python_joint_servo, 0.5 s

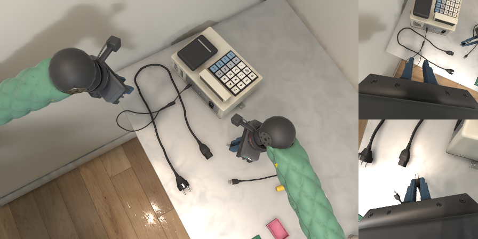R joints 60 57 -53 100 -87 91 -43, 777 -341 56, -2 37 -93, 99 -13 -7, 11. L joints 78 24 -55 101 -110 101 30, 819 -12 272, 32 -25 -91, -60 -80 1, 24. Torso joints 544. Camera 527 -224 1005, 30 7 -95, 21 -98 0
right.servo_j([1.049, 0.991, -0.932, 1.753, -1.511, 1.582, -0.750])
right.gripper.move(0.011)
left.servo_j([1.362, 0.423, -0.952, 1.762, -1.921, 1.756, 0.516])
left.gripper.move(0.024)
torso.move(0.544)

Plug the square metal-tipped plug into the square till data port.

right.servo_j([1.125, 0.901, -0.999, 1.802, -1.732, 1.626, -0.056])
right.gripper.move(0.000)
